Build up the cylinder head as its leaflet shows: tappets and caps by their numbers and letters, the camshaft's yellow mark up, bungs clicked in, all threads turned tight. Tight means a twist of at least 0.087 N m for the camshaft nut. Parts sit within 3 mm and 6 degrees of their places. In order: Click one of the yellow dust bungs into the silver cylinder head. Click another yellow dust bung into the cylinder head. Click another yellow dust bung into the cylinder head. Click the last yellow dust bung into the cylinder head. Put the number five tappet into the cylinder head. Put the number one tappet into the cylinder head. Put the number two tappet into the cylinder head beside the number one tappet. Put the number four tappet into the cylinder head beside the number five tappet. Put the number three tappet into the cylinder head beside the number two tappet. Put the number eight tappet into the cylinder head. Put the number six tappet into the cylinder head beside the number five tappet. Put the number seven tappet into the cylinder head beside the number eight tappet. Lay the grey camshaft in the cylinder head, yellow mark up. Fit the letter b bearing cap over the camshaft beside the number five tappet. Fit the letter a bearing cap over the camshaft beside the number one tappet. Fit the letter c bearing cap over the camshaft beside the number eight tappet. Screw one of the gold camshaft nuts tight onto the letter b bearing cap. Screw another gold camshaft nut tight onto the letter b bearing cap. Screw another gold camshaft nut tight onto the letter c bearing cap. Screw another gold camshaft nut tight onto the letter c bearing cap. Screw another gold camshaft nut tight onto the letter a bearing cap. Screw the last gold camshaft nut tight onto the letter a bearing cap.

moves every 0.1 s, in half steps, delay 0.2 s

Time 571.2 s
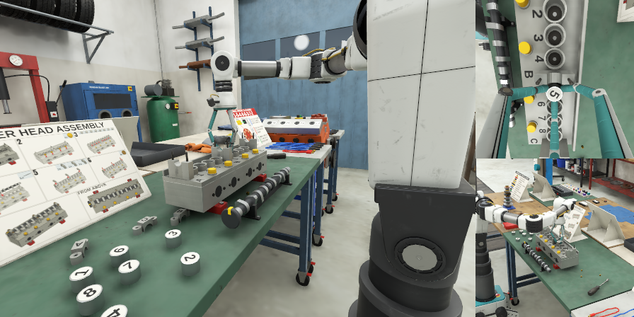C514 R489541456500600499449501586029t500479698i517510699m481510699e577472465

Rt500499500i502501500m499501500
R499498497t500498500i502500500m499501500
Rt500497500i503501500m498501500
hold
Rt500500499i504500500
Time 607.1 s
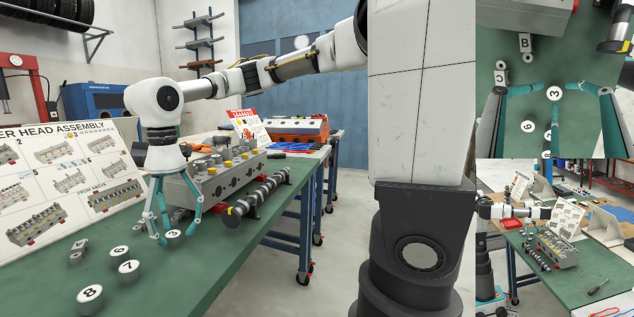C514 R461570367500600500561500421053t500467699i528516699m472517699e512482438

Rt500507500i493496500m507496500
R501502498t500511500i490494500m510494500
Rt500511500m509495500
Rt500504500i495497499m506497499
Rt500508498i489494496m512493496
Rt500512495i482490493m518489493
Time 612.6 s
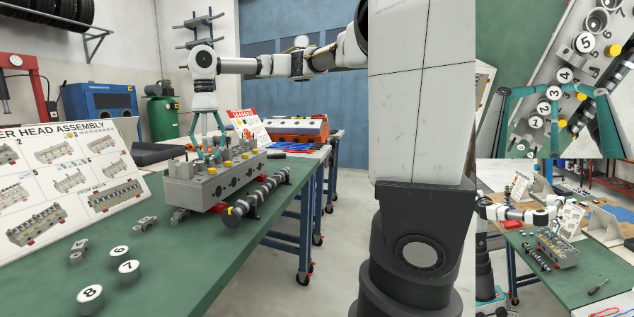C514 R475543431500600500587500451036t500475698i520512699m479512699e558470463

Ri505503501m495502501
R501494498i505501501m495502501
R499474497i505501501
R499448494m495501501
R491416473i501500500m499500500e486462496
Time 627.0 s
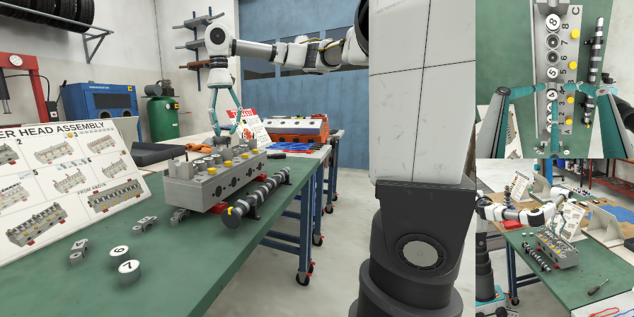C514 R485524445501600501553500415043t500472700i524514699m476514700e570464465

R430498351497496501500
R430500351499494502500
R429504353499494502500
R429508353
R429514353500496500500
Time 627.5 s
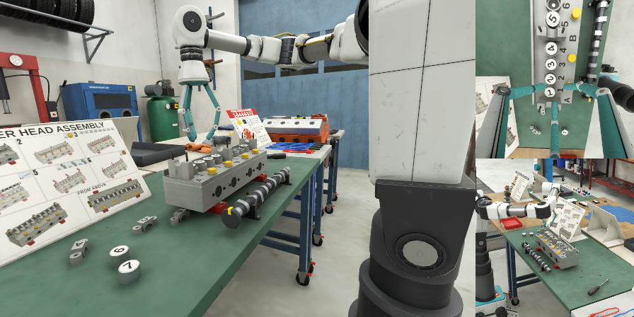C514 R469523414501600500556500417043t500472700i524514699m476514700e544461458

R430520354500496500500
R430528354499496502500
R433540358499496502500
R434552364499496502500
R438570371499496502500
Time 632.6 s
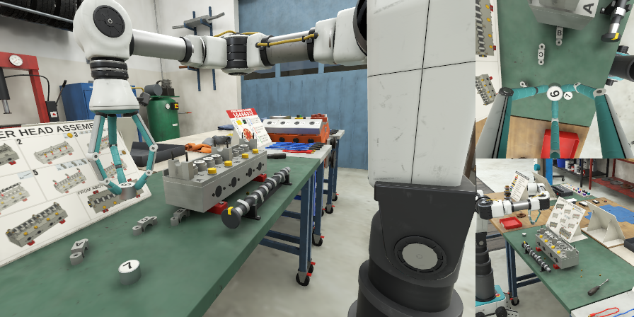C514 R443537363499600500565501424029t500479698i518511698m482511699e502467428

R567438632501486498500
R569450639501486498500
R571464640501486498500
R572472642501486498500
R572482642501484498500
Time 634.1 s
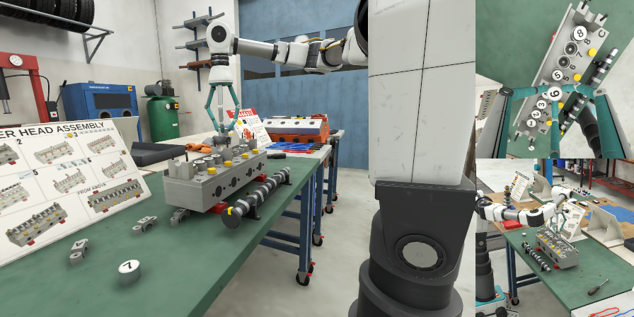C514 R488523454500600500585500448029t500479698i518511698m482511699e573464465

R521564538
R508540510
R501518498
hold
hold
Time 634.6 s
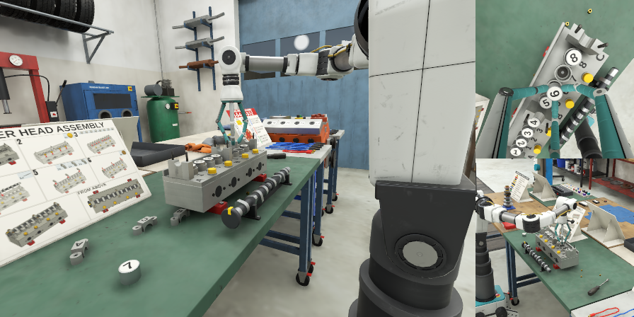C514 R495536466500600500587500451029t500479698i518511698m482511699e584469465

hold
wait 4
R501510496
R499522494e500502500
R500532493
R501530496
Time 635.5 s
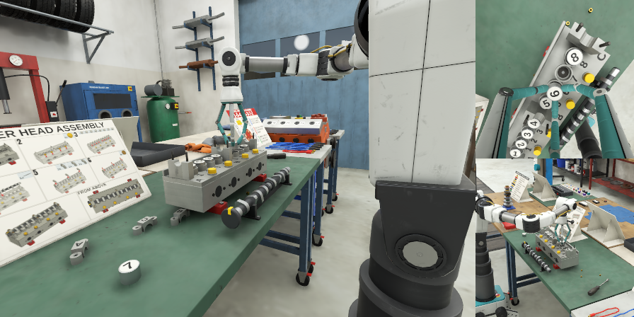C514 R494537466499600500587501451029t500479698i518511698m482511699e584470465

R501520496
hold
hold
hold
Rt500507498i490493497m510494497
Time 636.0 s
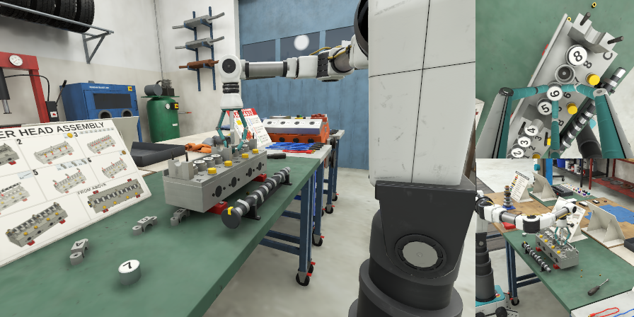C514 R494542466500600500587500451029t500479698i518511698m483511699e584471465

Rt500501500i500500501m500500501
Rt500499500i501501500m499501500
Rt500499500i501501500m499501500
Rt500498499i501501499m499501499
Rt500497500i502501500m498501500
Rt500491500i507504500m492504500
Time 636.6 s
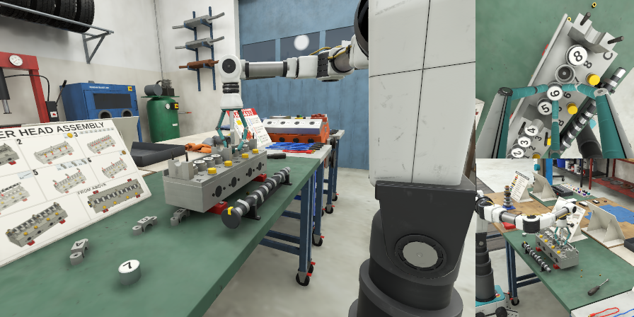C514 R494543466499600500587501451034t500477699i520512699m481513699e584471465

Rt500492501
Rm493503501
Ri504501501m495501501
R501486498m496501501
R502462497i501500500m496500500
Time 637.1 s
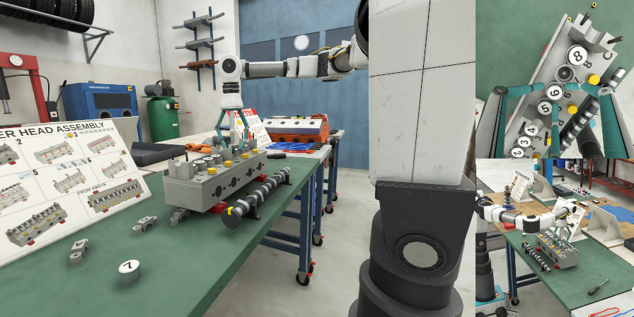C514 R494542466499600500587501451050t500468699i527516699m474516699e584471465

R497430483t500499500
R487398461m499500500
R473392425m501500500
R461408391
R453434364e424472496
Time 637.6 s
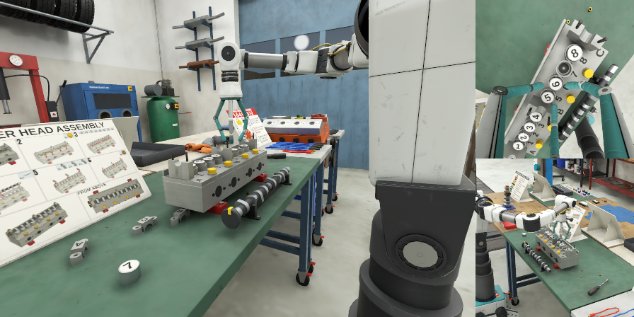C514 R493530462499600500587501451054t500467699i528516699m470517699e583468465

R447460351499502497500e412476492
R446476345e405478488
R445490342
R445498342
R445506342499502502500
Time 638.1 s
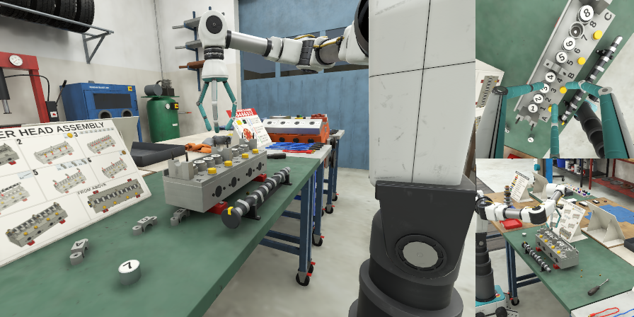C514 R482519434500600501587500450053t500467699i528516699m471516699e566462464

R445510342
R447514343
R447518343500502500500
R446522345e379498433
R446528345498502499500
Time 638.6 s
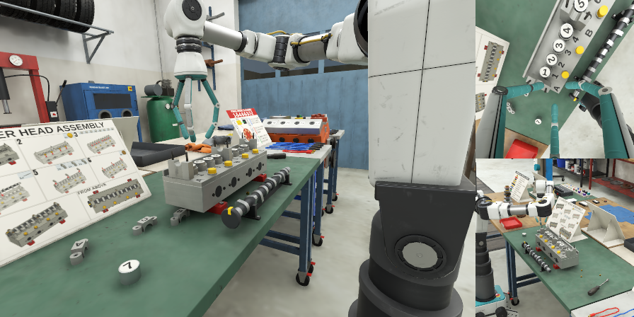C514 R470521400500600501586500449053t500467699i528516699m471516699e541460457

R446534348
R448542349499502502500
R449552352499502502500
R453564357499502502500
R454578365
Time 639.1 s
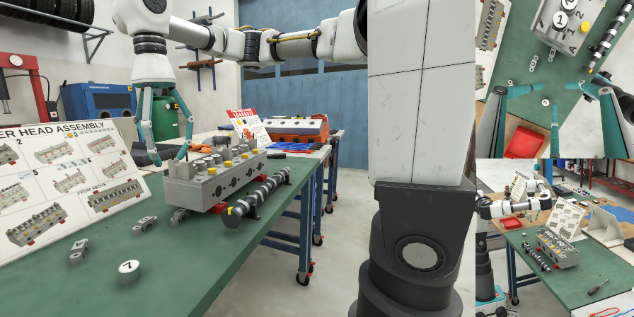C514 R458529368501600501585500448053t500467699i528516699m471517699e514461440

R460598386499502502500
R468614410
R482614440
R492594468
R499564487
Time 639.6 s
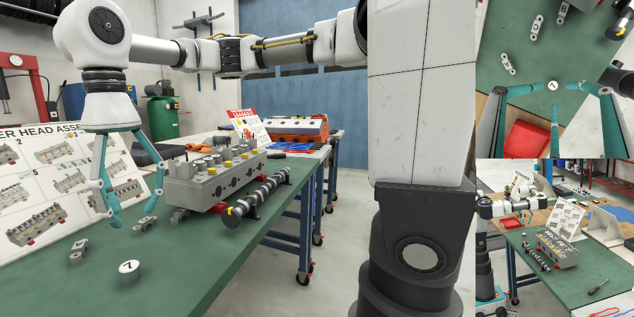C514 R449548343501600500585499447053t500467699i528516699m471517699e496470419

hold
hold
R499500497
hold
hold
hold
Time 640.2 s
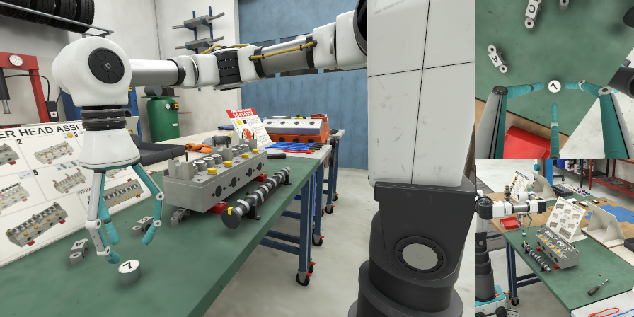C514 R448559341500600500585500447053t500467699i528516699m471517699e495478416

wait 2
R501520498
R503542499
R503560499
R501558498
R502540497
hold
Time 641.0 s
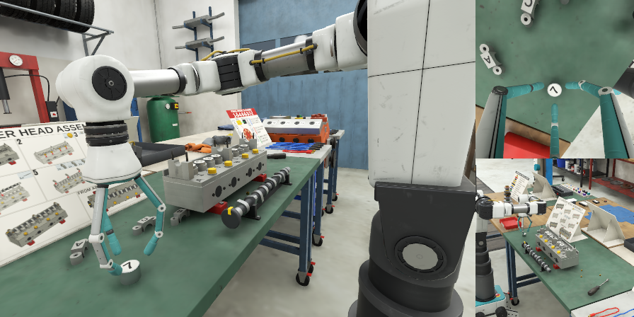C514 R449566341500600500585500447053t500467699i528516699m471517699e495481416

hold
hold
hold
R499500497t500505500i496498500m505497500
R499502497t500510500i491495500m510495500
Rt500511500i490494500m510494500
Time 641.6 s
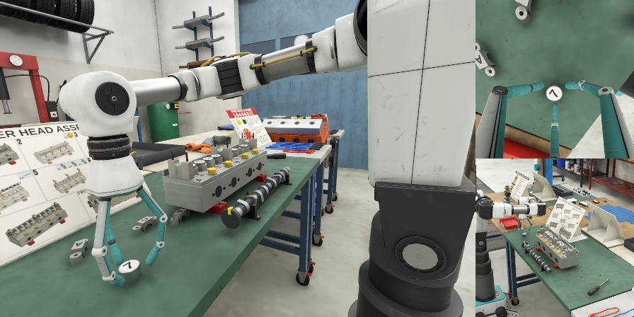C514 R449570341500600500585500447053t500467699i528516699m471516699e495484415

Rt500502500i497498500m503498499
Rt500507498i491495497m509494497
R501498498t500511497i486492495m515492495
Rt500507499i492496498m509495498
Rt500508498i490494497m511494497
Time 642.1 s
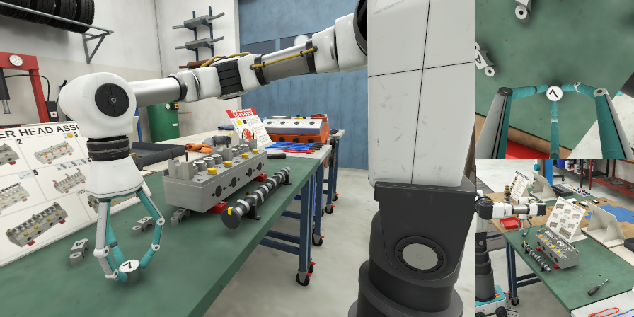C514 R449571341500600500585500447031t500478699i519511698m481511699e495484415

Rt500509497i487493496m513492496
Ri487492496
Rt500510497i486492495m514492495
hold
Rm515492495
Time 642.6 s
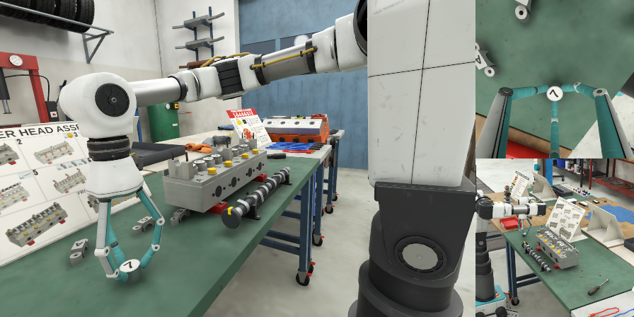C514 R449571341500600500585500447030t500479698i519511698m482511699e495484415

Ri485491495m515491495
Rt500511497
R501494498i484491495m516491494
R501474498
R501444498t500512497i483491494m517491494
R504404505i483490494m517490494
R509372515
R516356537t500513496i482490493m518490493
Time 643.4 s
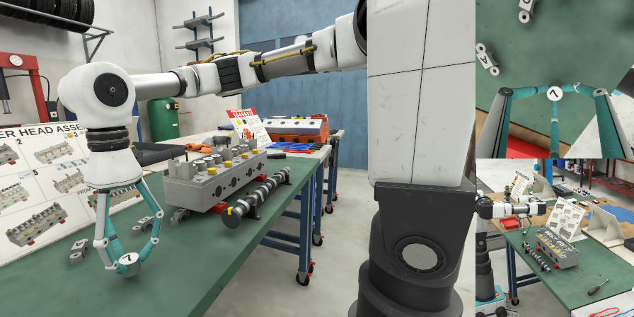C514 R449565341500600500585500447029t500479698i518511699m482511699e495482416

R524356561t500514496i481489493m519489493
R534368587
R541384606501498498500
R547404622
R552422632
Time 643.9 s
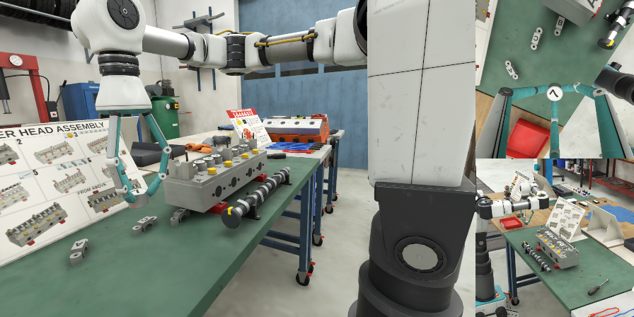C514 R453537353499600500585500447029t500479698i518511698m482510699e501467426

R556438642501498498500e610474598
R558452645e616478590
R558464648
R558472648501498498500
R557480650
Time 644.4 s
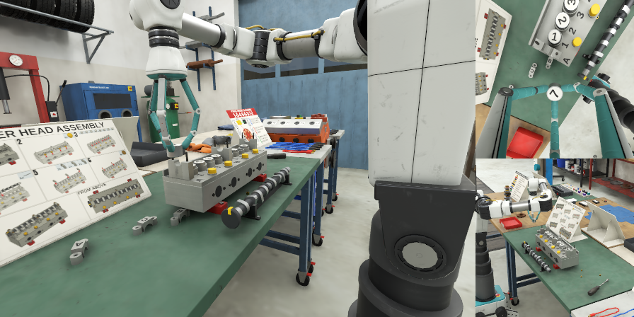C514 R465522383500600500585500448029t500479698i518511698m482510699e522460446

R559484651
R559490651501498498500
R559492651
R559496651
R558500653502498501500
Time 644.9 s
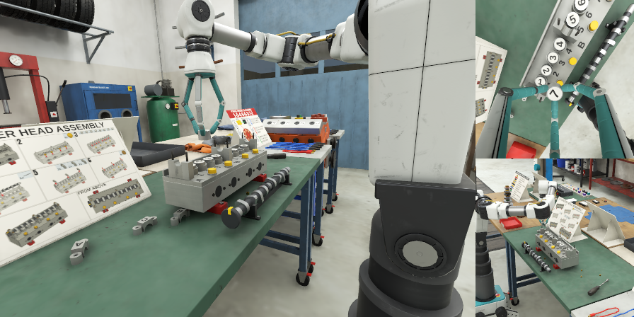C514 R477519416500600499586500449029t500479698i518511698m482510699e549460460

R559506651
R561510652503498499500t500513496m520490493e602508509
R560518649
R557528647
R551550634
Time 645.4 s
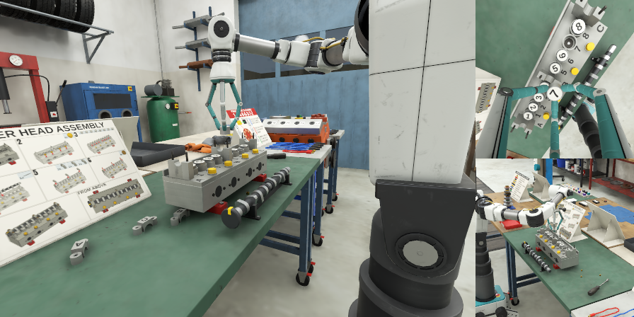C514 R490520449500600499587500450029t500479698i518511698m482510699e574464465

R544566615
R531570577
R519562541
R507540512502498501500
R502518501
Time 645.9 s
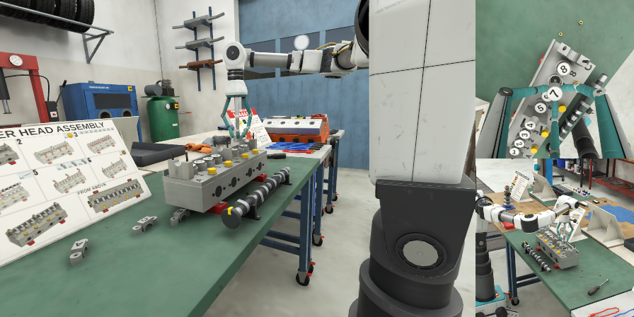C514 R500532474500600499587499450029t500479698i519511698m482511699e587468465

hold
hold
Ri480490493
hold
hold
hold
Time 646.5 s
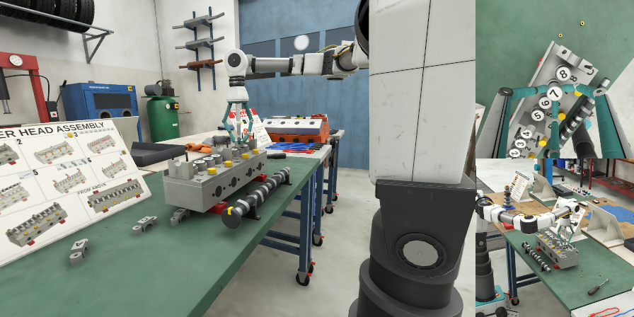C514 R500536476500600500587500451029t500479698i519511698m482511699e589469465

hold
R501496496
hold
hold
R499496497
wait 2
R499508497
R498520496
R498532496
R499530497
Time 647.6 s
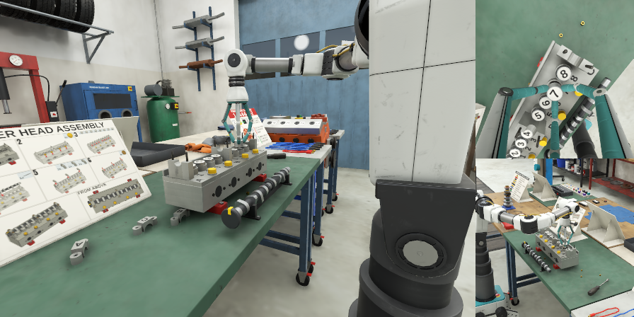C514 R500537475500600500587500451029t500479698i518511698m482511699e588469465

R502520497
hold
hold
hold
R499498497t500509498i485492495m515491495
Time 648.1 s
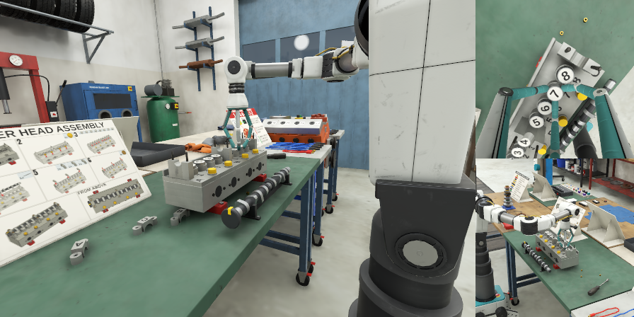C514 R500542475500600500587500451029t500479698i518511699m482511699e588471465

R499498497t500503500i495497499m505497499
Rt500499500i501500500m500501500
Ri501501500m499501500
Rt500499500i501501500m499501500
Rt500498500i501501500m498501500
Ri501501500
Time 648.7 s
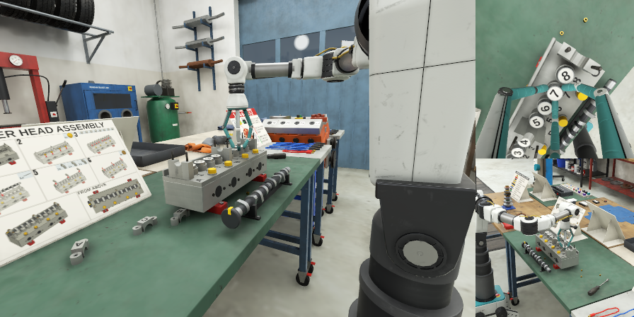C514 R500542475500600500587500451033t500478698i520512699m481512699e588471465

hold
Rt500499500i502501500m498501500
Rt500498501m498501500
R501494498t500497501i502500500m498501500
R501474498i501500500m498500500
R501450496
R497420483
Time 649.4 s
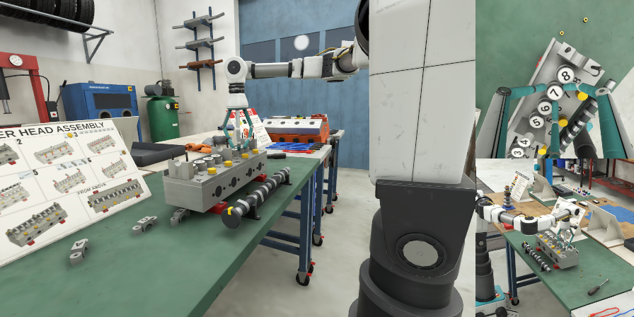C514 R500542475500600500587500451041t500473699i523514699m477514699e588471465

R495402471e490468501
R491408466501500498500
R495428468
R497458479
Ri501500500
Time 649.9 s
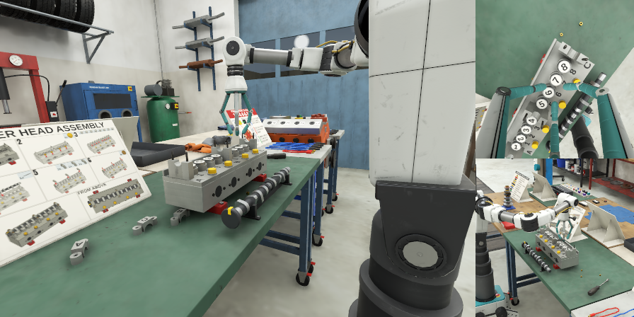C514 R499526472500600500587500451042t500473699i524514699m476514699e587466465

hold
R499496497
hold
hold
hold
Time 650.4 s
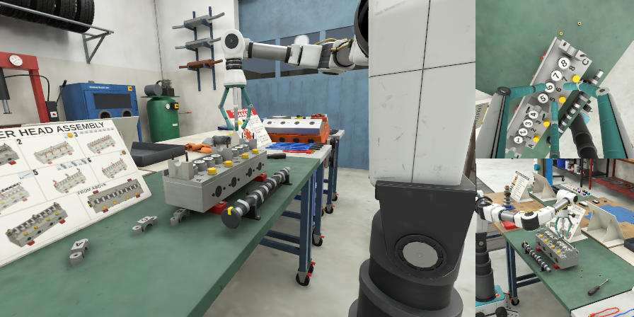C514 R498522470500600500587500451042t500473699i524514699m476514699e586465465

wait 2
R511506476500494500500t500494500i505503500m495503500
R523516450500486500500t500488500i510506500m490506500
R540528414500470500500t500484500i514508500m486508500
R553538386502454501500t500483500i515509500m485509500
R560548367501440498500t500483500i515509500m484509500
R566554359501430498500t500483500i515509500m485509500
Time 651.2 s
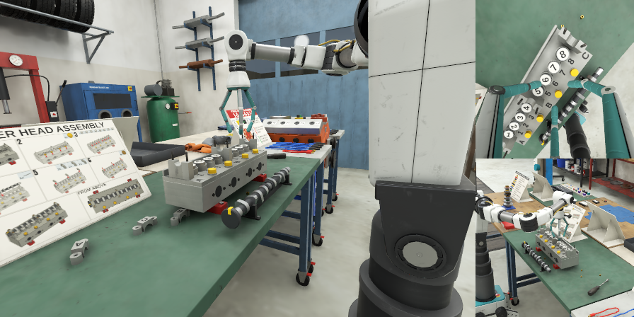C514 R503526461500600501592500461070t500458699i536520699m464520699e589466465

R566562359499426497500t500483500i515509500m485509500
R564572365499426497500t500483500i515509500m485509500
R555588383499434497500t500485500i514508500m486508500e517518497
R542600406498444499500
R527594441498462499500
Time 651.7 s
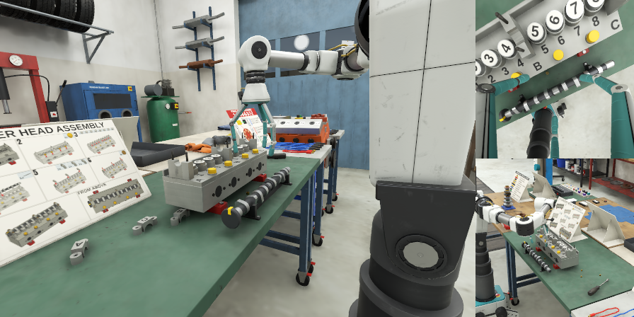C514 R516539433501600503599499511127t500429700i560535700m440535700e597470464

R514576468498478499500
R505546489t500499500
hold
hold
hold
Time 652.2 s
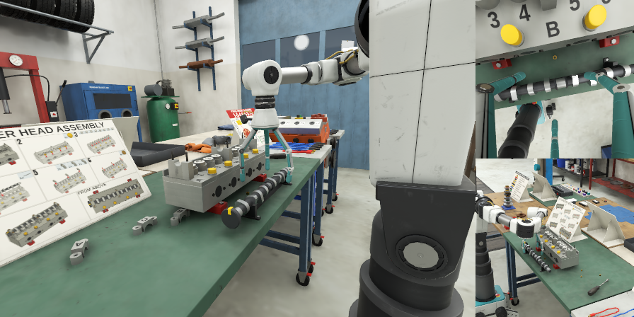C514 R520556423501600502594498533141t500423700i567538700m434538700e596474464

hold
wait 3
R502520497500502500500
R503544495498504499500
R503560495
R502558497
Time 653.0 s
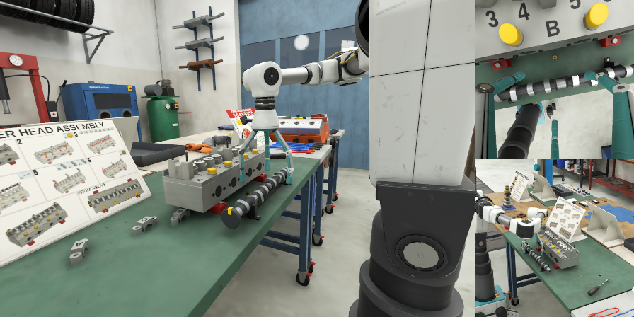C514 R520557423501600502594499533141t500423700i567538700m434538700e597475464

R501538498
hold
hold
hold
R501498496i500501500
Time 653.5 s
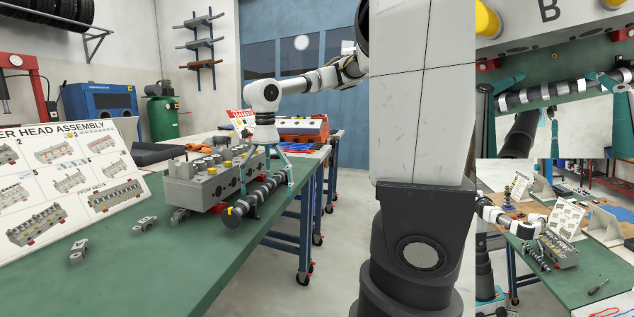C514 R521567423502600501595498532141t500423700i567538699m434538700e596478464

Rt500503500i497499500m502499500
Rt500505500i495498500m504497500
hold
Rt500505500i495498500m504497500
Rt500505500i495498500m504498500
Rt500505500i494498500m505498500
Rt500505500i494498500m505498500
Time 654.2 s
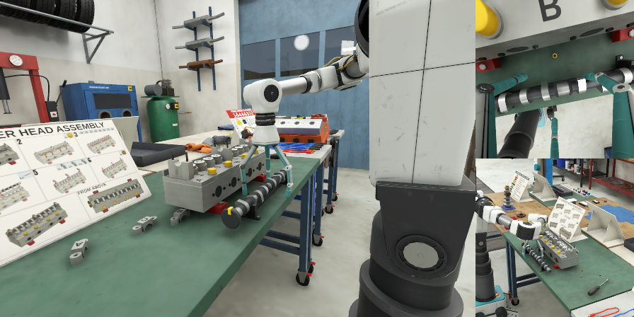C514 R521567423501600501595498532131t500429700i564536699m438535699e596478464

Rt500505500i494498501m504497500
Rt500505500i498500501m504497500
Rt500505500m504497500
Rt500505500i498501500m505498500
Rt500505500i499501500m505498500
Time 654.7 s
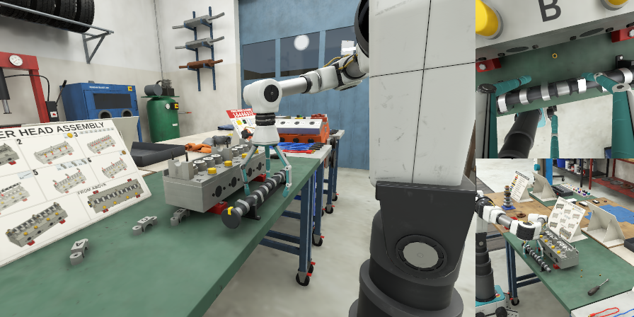C514 R521567423501600501595498532119t500437700i563534699m445531699e596478463

Rt500505500m505498500
Rt500505500m504497500
Rt500505500m504497500
Rt500505500m504497500
Rt500505500m504498500
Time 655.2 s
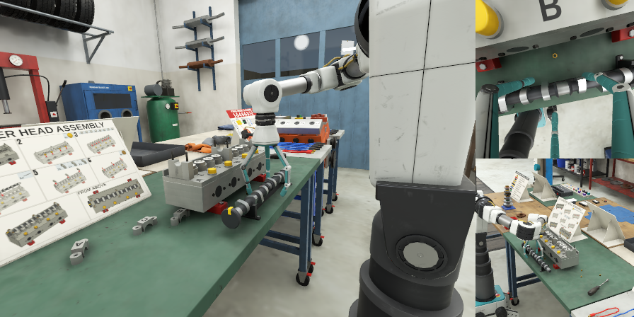C514 R521567422501600501595498532109t500445699i563535699m452528699e596478464

Rt500505500m505498500
Rt500505500m504498500
Rt500505500m504497500
Rt500505500m504497500
Rt500505500m504497500
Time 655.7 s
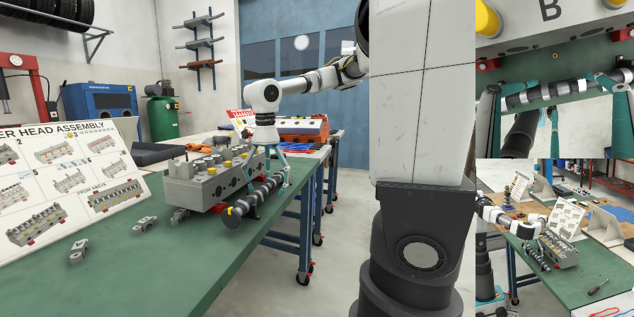C514 R521567422501600501595498532098t500453700i563535699m459524699e596478464

Rt500505500m504498500
Rt500505500m504498500
Rt500505500m504498500
Rt500505500m504498500
Rt500499500m504498500
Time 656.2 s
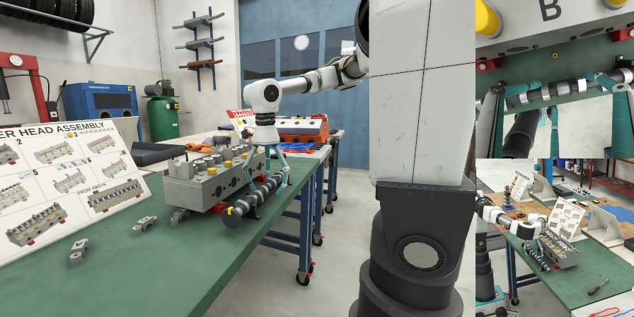C514 R521567422501600501595498532089t500461700i563535699m465520699e596478463

Rt500499500m504498500
Rm504498500
Rm504497500
Rm504497500
Rm504497500
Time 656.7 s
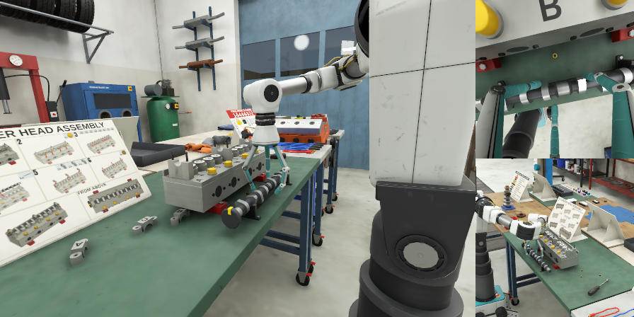C514 R521567422501600501595498532085t500461700i564535699m470517700e596478463

Rm505498500
Rm505498500
Rm504498500
Rm504497500
Rm504497500
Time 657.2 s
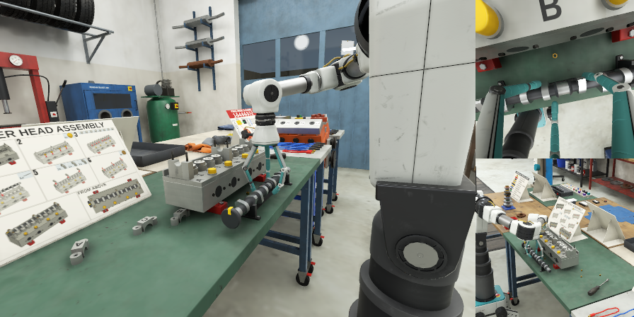C514 R521567422501600501595498532079t500461700i563535699m477513699e596478464

Rm504498500
Rm504498500
Rm504498500
Rm504498500
Rm504498500
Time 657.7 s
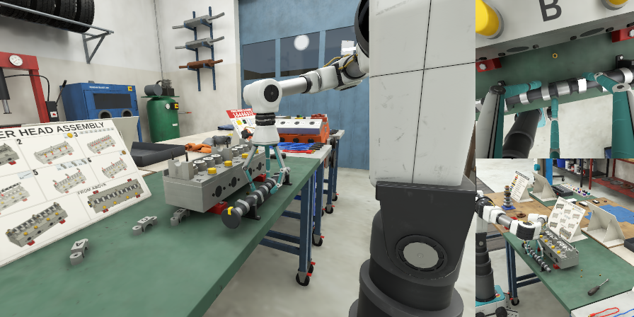C514 R521567422501600501595498532075t500461700i563535699m483510699e596478464

Rm504498500
Rm504497500
Rm504497500
Rm504497500
Rm505498500
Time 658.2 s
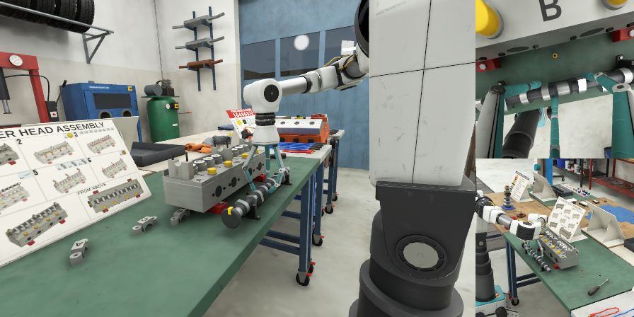C514 R521567422501600501595498532070t500461700i563535699m489506699e596478463

Rt500509498i487495501m510495496
Rt500527493i462480499m530483483
Rt500543486i440467491m547474468
Rt500546483i433463486m551472462
Rt500544484m550472463
Rt500543485i433463486
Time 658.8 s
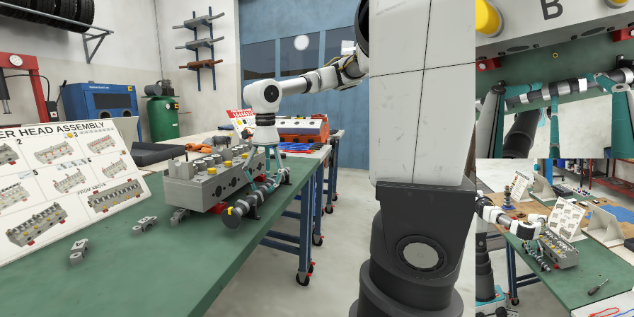C514 R521568422501600501595498532061t500465698i562534699m494503698e596478464

Ri434463487
Rm549472464
hold
R500492500
R500472500
R500446500
R500412500
R499386497
